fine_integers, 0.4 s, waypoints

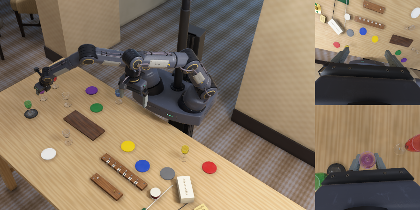R 391 -743 864, -5 -50 -86, -100 9 0, 41. L 513 28 1277, 0 0 -100, 0 -100 0, 110. Base. Camera 1465 656 2346, -64 -34 -69, -50 86 4
39100,-74301,86374,18245,-19987,4918,4122,51347,2842,127673,-31398,2,34,11000,0,0,0

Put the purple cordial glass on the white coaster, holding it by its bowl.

39022,-74345,86584,18262,-20018,4886,3825,51343,2819,127672,-31408,1,16,11000,18,-26,3
